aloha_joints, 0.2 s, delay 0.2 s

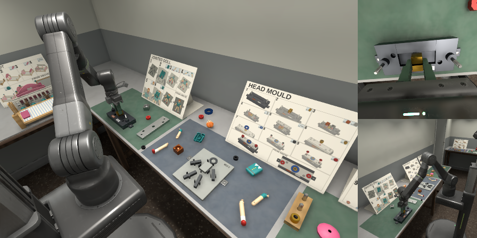R joints -61 55 79 0 46 61, 381 450 61, -1 0 -100, -1 -100 0, 24. Torso joints 484. Base. Camera 35 -532 687, 50 62 -60, 72 -69 -11
[-1.067, 0.962, 1.376, 0.005, 0.808, 1.072, 0.21, 0.484, 0.000, 0.000, 0.000]

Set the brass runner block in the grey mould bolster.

[-1.071, 0.967, 1.379, 0.005, 0.800, 1.075, 0.00, 0.484, 0.000, 0.000, 0.000]
